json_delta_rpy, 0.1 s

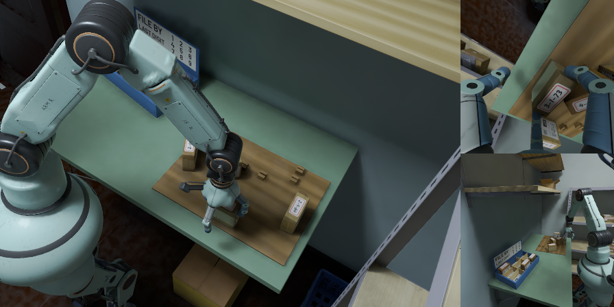R 202 -410 98, 0 -1 -100, 100 6 0, 100, tips 0 -57 147, 52 28 147, -51 28 147. Base. Camera -302 -671 1047, 57 28 -78, 53 -85 8

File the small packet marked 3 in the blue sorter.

{"arm": {"position": {"x": 0.0, "y": -0.2, "z": 17.7}, "grip": 0.60}}
